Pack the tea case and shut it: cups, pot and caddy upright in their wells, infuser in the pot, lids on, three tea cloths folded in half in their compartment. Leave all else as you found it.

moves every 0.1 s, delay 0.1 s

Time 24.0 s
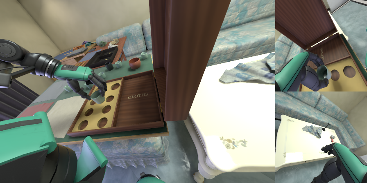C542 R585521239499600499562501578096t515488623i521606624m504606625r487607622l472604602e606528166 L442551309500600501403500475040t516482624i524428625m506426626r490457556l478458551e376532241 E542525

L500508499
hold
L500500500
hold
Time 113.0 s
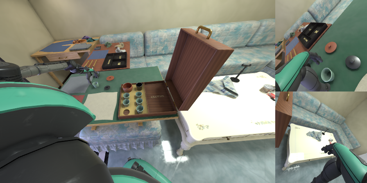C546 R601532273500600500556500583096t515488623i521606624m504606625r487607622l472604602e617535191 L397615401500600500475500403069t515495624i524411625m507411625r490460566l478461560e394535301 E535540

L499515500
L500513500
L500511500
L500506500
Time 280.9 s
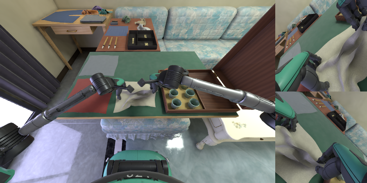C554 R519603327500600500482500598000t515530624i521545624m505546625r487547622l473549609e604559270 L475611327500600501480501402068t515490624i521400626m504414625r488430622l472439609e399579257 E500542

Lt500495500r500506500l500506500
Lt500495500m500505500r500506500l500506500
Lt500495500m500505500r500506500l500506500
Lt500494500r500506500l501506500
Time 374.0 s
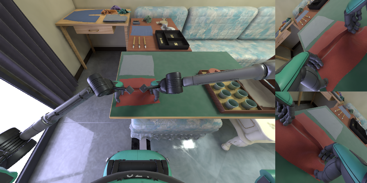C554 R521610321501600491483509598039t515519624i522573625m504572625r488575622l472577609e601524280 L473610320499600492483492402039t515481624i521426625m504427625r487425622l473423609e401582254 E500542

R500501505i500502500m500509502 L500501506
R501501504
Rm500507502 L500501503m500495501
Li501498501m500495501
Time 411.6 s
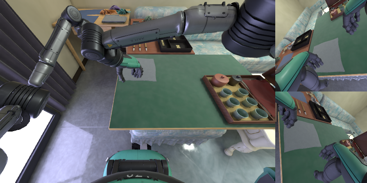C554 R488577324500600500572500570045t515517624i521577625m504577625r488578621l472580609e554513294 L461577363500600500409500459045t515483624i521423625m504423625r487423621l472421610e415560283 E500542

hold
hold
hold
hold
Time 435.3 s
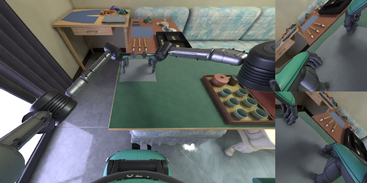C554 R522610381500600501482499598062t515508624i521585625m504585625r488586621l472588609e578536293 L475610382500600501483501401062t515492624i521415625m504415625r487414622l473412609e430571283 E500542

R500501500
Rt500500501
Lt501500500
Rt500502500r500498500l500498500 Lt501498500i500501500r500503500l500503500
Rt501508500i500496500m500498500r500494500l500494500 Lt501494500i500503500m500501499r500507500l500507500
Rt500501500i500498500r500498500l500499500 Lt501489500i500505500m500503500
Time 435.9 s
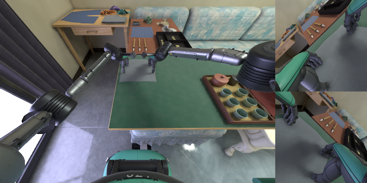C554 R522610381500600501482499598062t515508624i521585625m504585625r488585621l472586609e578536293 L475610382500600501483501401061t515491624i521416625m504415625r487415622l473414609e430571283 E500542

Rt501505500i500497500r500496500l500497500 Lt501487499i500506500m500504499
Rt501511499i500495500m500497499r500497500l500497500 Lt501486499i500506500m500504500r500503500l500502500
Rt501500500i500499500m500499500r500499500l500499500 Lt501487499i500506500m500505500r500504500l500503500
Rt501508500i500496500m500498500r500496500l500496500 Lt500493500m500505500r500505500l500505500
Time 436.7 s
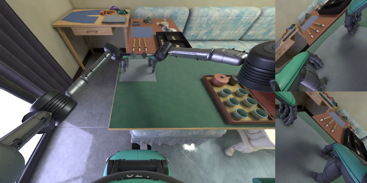C554 R522610381500600501482499598054t515511624i521580625m504580625r488580621l473582609e578536293 L475610382500600501483501401037t516477624i521426625m504424625r488428622l473426609e430571283 E500542

Rt501506500i500498500m500499500r500496500l500496500 Lt499508500i500495500m500497500r500493500l500493500
Rt501512499i500495500m500497500r500496500l500497500 Lt499508501r500494500l500494500
Rt501503500i500499500m500499500r500499500l501500500 Lt499507501
Ri500502500r500504500l500504500 Lt500506501
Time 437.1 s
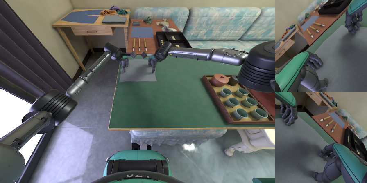C554 R522610381500600501482499598047t515515624i521576625m504578625r488575621l472577609e578536293 L475610382500600501483501401046t515483624i521422625m504422625r487421622l472419609e430571283 E500542

Rt500499500m500501500 Lt500506500i500499500
Rt500501500i500499500m499500500r500500501l500499500 Lt500501500i500501500m500501500r500501500l500501500
Rt500506500i500496500m500498500r500493500l500493500
Rt500503500i500498500r500498500l500499500 Lt500498500i500502500m500502500r500503500l500502500
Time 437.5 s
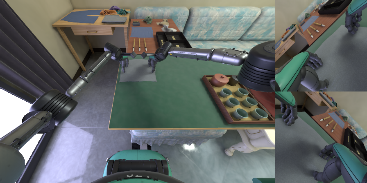C554 R522610381500600502482498598049t515514624i521577625m504579625r488578622l473580609e578536293 L475610382500600501483501401048t515485624i521422625m504422625r487421622l472419609e430571283 E500542

Rt500504500i500499500m500499500r500496499l500496500 Lt500496500m500500501r500505500l500505500
Rt501511499i500496500m500498500r500497500l500497500 Lt501490499i500505500m500502500r500505500l500505500
Rt500502500i500499500m500499500r500499500l500499500 Lt501483497i500508499m500504499l500504500
Rt501508499i500496499m500498499r500497500l500497500 Lt501482497i500509499m500505499r500503500l500503500
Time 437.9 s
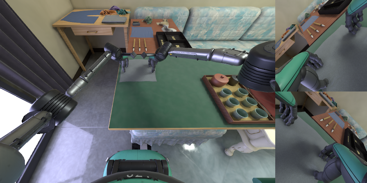C554 R522610381500600502482498598045t515516624i521575625m504577625r488574621l472575609e578536293 L475610382500600501483501401044t515482624i521424625m504422625r487425622l472423609e430571283 E500542

Rt500500501i501500500m500498500r500501500l500501500 Lt501486497i500508499m500506499r500504500l500504500
Rt500504500i500498500m500499500r500497500l500497500 Lt499510502i500497501m500501501r500499500l500499500
Rt501511499i500496500m500498500r500497500
Rt500503499i500501500m500499500r500501500l500502500 Li500494501
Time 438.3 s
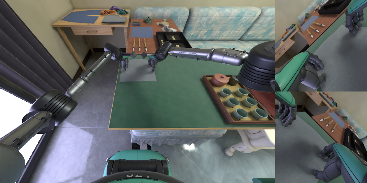C554 R522610381500600502482498598041t515518625i521572625m504575625r488572622l472574609e578536293 L475610382500600501483501401021t516466622i521433624m504428624r488429622l472427609e430571283 E500542

R501502501r500503500 Li500496501
Lt500504501i500499500
Lm500499501
R500500500 L500500500
Lt500503500m500499500
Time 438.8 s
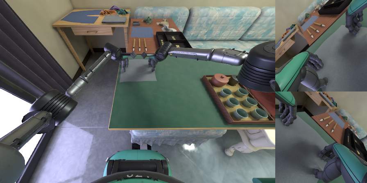C554 R522610381500600502482498598038t515520624i521573625m504574625r488574622l472576609e578536293 L475610382500600501483501401037t515479624i521427625m504427626r487426622l472424609e430571283 E500542

Rt499501500
Rt499501501 Lt501503500
hold
Rt499500501i500501500m500501500r500501500l500501500 Lm500499500
R500502500499500500500 L500501500
R501503501t499499500 L500502500499500500500
hold
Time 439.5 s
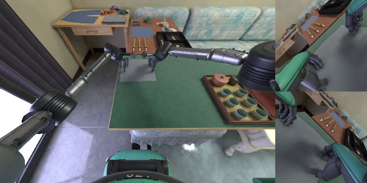C554 R522610381500600501482499598039t515520625i521574625m504574625r488574622l472577609e578536293 L475610382500600501483501401039t515481624i521427625m504426625r487426622l472424609e430571283 E500542

hold
R501503499t499503499i500499500m500499500r500498500l500499500 Lt500500501i500501500m500501500r500502500l500501500
Rt499506499i500496500m500496500r500495500l500496500 L500502499t500496500i500505500m500505500r500506500l500505500
R501502498t500505500r500495500 L500502497t500495500
R501502498i500496500m500496500r500495500l500496500 L499502497t500494500i500505500m500505500r500506500l500505500
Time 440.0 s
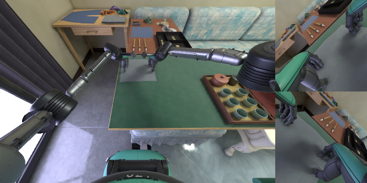C554 R522610381500600501482499598037t515521624i521573625m504573625r488573622l472576609e578536293 L475610382500600501483501401037t515480625i521428625m504427625r487428622l472426609e431571283 E500542

R501502498t500504500i500496500m500496500r500495500l500495500 L499502497i500505500m500505500r500506500l500505500
R501502497t499505500i500496500m500496500r500495500l500495500 L499502497t500495500i500505500m500505500r500506500l500505500
R501502497i500496500m500496500r500495500l500495500 L499503497t500495500i500505500m500505500r500506500l500506500
R500502497t499504500i500496500m500496500r500495500l500494500 L499502497t500495500i500505500m500505500r500506500l500506500
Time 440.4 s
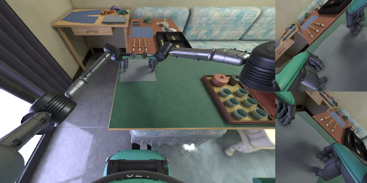C554 R522610380500600501482499598027t516526624i521568625m504568625r488566622l472569610e579535292 L475610380500600501483501401025t515474625i521434625m504434625r487436622l472432609e429571282 E500542

R501503497t499504500i500496500m500496500r500495500l500494500 L499502497t500494500i500506500m500505500r500506500l500506500
R501502497t500504500i500496500m500496500r500495500l501494500 L499503497t501494500i500506500m500505500r500506500l501506500
R501502497t500504500i500496500m500496500r500495500l501494500 L499503496t501494500i500507500m500505500r500506500l501506500
R501502497t500504500i500496500m500496500r500495500l500494500 L499503496t500494500i500503499m500505500r500506499l500506500
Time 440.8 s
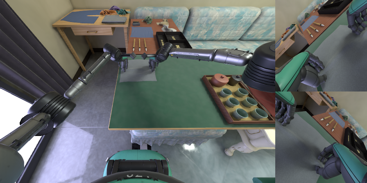C554 R523610378500600501482499598017t515531624i521563625m504563625r488560622l472562610e580535292 L475609379500600501483501401016t515469625i521437626m504439625r487443622l472440609e429572282 E500542

Rt500504500i500495500m500496500r500495500l500494500 Lt500494500m500506500r500506499l500506500
R500502499t500504500i500495500m500496500r500495500l500494500 L499503497t500494500m500506500r500506500l500506500
R500502499t499504500i500495500m500495500r500495500l500494500 Lt500494499m500501499l500506500
Rt500505500i500495500m500495500r500494500l500494500 Lt500493499
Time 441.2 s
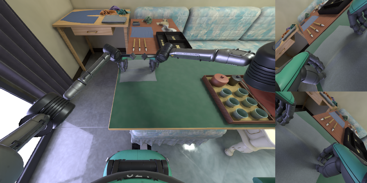C554 R523610377500600501482499598009t515535625i521558626m504558625r487554622l472555610e581535292 L475609378500600501483501401005t515462625i521440626m504444626r487451622l472447610e428573281 E500542

Rt500506500i500494500m500495500r500494500 Lt500493500
Rt500507499i500493499m500494499
Rt500503499i500492498m500493499 L500503500t500495498i500503499m500501500r500495500l500496500
Ri500496499m500493499 Lt501487495i500509498m501506499r500497500
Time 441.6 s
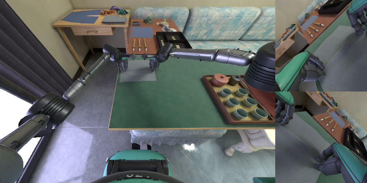C554 R523610378500600501482499598004t515536626i521555627m504555626r487547622l472549610e581535292 L475609378500600501483501401002t515458626i521439626m504442625r487453622l472451610e428573281 E500542

Rt500511497i499495498m500497498 Lt501479491i499513496m501509497
R500504499499500500500t501519494i499493497m501497497 Lt502477491i499513496
Rt502527490i499489495m501495496
Ri499488495
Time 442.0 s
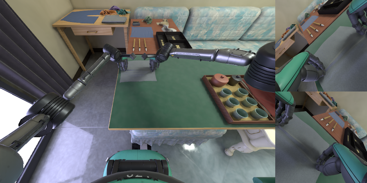C554 R523610377500600501482499598002t515536625i521551625m504554626r487547622l472549610e581535292 L475609378500600501483501401000t516456625i521442625m504443626r487450622l472447610e428573281 E500542

hold
Rt502524491m500493497
Ri498488495
hold
R500504500498500500500
R500503500t503523491i499488495r500501500 L500501500
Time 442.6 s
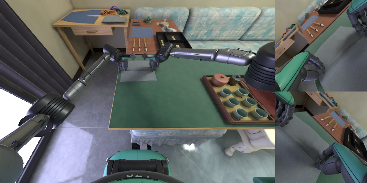C554 R523610377500600501482499598000t515539625i521552626m504555626r487547622l472549610e581535292 L475609378500600501483501401000t516454624i521441626m504445625r487450622l472447610e428573281 E500542

Rt502513495i500496498m501499498r499507501l499506501
R501503500499500499500t501495498i500511500m500511499r499517501l498516501
Rt500482499i500519500m500516499r500525500l499523500
Rt500478500i500520500m500518500r500518500l501521499
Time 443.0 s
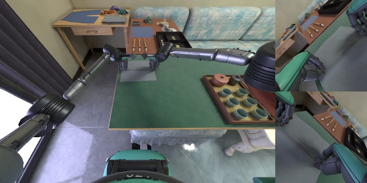C554 R523610377500600499482501598002t515539624i521554625m504557625r487553623l471555611e581535292 L475609378500600501483501401000t516454624i521441626m504445625r487450622l472447610e428573281 E500542

Rt500483501i500518500r501509499l502512499
Rt500493500i500513499m500508500r501506499l502506499
Ri500509499
Ri500505500m500503501
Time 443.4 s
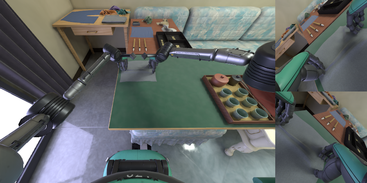C554 R523610377500600499482501598039t515519624i521573625m504574625r487571622l472575610e581535292 L475609378500600501483501401000t516454624i521441626m504445625r487450622l472447610e428573281 E500542

Ri500502501
Rt500505500i500499501r500498500l500498500
Rt501512499i500494500m500499500
Rt501518496i500491499m500497499
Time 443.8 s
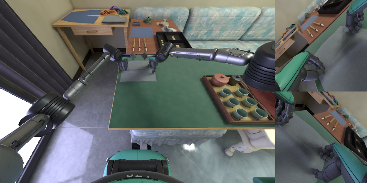C554 R523610377500600499482501598041t515521624i521579625m504575625r488574621l473576609e581535292 L475609378500600501483501401000t516454624i521441626m504445625r487450622l472447610e428573281 E500542

Rt501517496i500490499m500496499r500498500l500499500
Rt499490501i500499500m500500501r500502500l500502500
Rt499484503i500502501
Ri500504501
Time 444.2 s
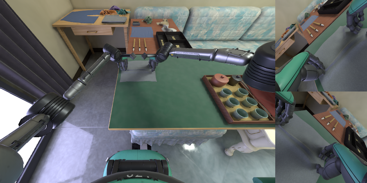C554 R523610377500600499482501598027t515530623i521572625m504573625r488573621l473575609e581535292 L475609378500600501483501401000t516454624i521441626m504445625r487450622l472447610e428573281 E500542

Rm500502501
hold
Rm500502500
Ri500502500
R500499500m500503500
R500496501i501503501
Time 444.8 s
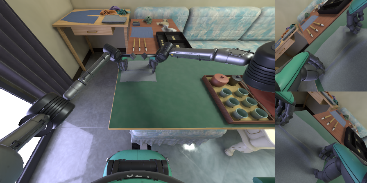C554 R523610377500600499482501598039t515520624i521574625m504574625r488575621l473577609e581535292 L475609378500600501483501401000t516454624i521441626m504445625r487450622l472447610e428573281 E500542

R499495504
R498496508i500499500m500499500
R497499509
R498500509
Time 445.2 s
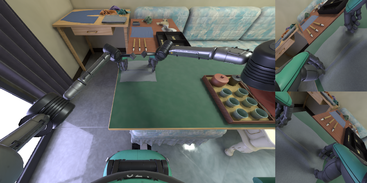C554 R522609379500600499482502598041t515519624i521576626m504576625r488575621l473577609e579534292 L475609378500600501483501401000t516454624i521441626m504445625r487450622l472447610e428573281 E500542

hold
R500500502
hold
hold
R499502500
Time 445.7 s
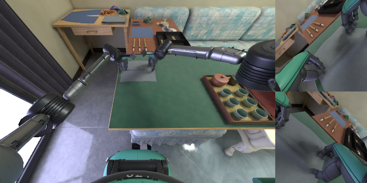C554 R522609381500600499482502598040t515519624i521575626m504575625r488575621l473577609e577535293 L475609378500600501483501401000t516454624i521441626m504445625r487450622l472447610e428573281 E500542

R498503499499500500500
R498504499
R499503500
hold
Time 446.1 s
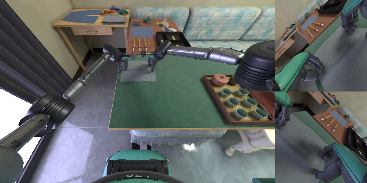C554 R521610381500600498482502598040t515519624i521575626m504575625r488575621l473577609e576536293 L475609378500600501483501401000t516454624i521441626m504445625r487450622l472447610e428573281 E500542

R500502500
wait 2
R500502499t500505500i500495500m500496500r500495500l500496500
hold
R500502498m500496500l500495500
R501502496t500504500i500494499m500495500r500495500l500495500
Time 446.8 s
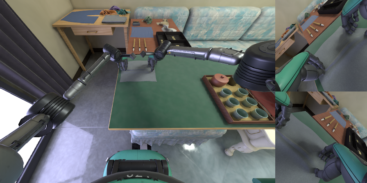C554 R521610381500600498482502598034t515523624i521573626m504571625r488571621l473573609e576536293 L475609378500600501483501401000t516454624i521441626m504445625r487450622l472447610e428573281 E500542

R501502496t500504500i500494499l500495500
R501502496i500494500m500495500r500495500l500495500
R501502496t500504500i500496500m500495500r500495500l500495500
R501502496t500504500i500496500m500495500r500495500l500495500
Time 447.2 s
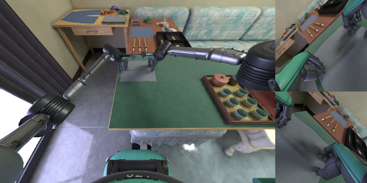C554 R521610380500600498482502598026t515527624i521567625m504569625r488566621l472567609e577536293 L475609378500600501483501401000t516454624i521441626m504445625r487450622l472447610e428573281 E500542

R501502496t500504500i500494500m500495500r500495500l500495500
R501502496t500504500m500494500r500495500l500495500
R501502496t500504500i500494500m500494500r500495500l500494500
R502502497t500504500i500493500m500494500r500495500l500494500
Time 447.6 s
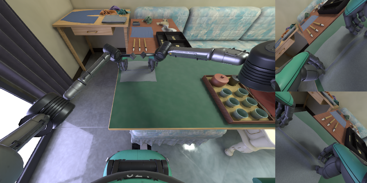C554 R521610379500600498481502598016t515532624i521563626m504563626r488559622l472561609e578535293 L475609378500600501483501401000t516454624i521441626m504445625r487450622l472447610e428573281 E500542

R502502497t500504500i500493500m500494500r500495500l500494500
R502501497t500504500i500493500m500494500r500495500l500494500
Rt500504500i500491499m500494500r500495500l501494500
Rt500505500i500490498m500494499r500495500l501495500
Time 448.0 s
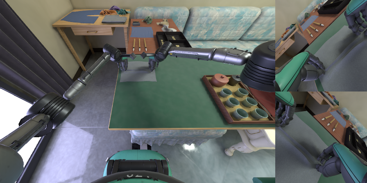C554 R522610378500600498482502598007t515536624i521559627m504557626r488554622l472554609e579535292 L475609378500600501483501401000t516454624i521441626m504445625r487450622l472447610e428573281 E500542

Rt500505500i500493499m500494500r500495500
R501503499t500507500i499497499m500493499r500496500
Rt500507498i499494498m501496498
Rt501515495i499490497m501493497
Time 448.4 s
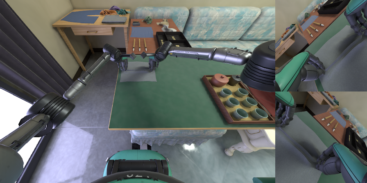C554 R522610378500600498482502598002t515537626i522554627m503554627r488548622l473549610e579535292 L475609378500600501483501401000t516454624i521441626m504445625r487450622l472447610e428573281 E500542

Rt502523491i499486495m501491495
Rt502525490i498485494m501490495
hold
hold
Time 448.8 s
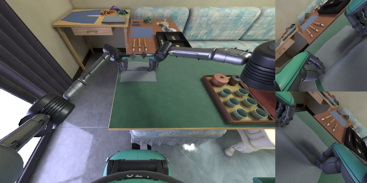C554 R522610378500600498482502598000t515543624i521549625m504549625r488547622l473549609e579535292 L475609378500600501483501401000t516454624i521441626m504445625r487450622l472447610e428573281 E500542

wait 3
R501500500 L500500499
R501498500 L500499499
R501496500 L499498500
R500495500m500496498 L499496500
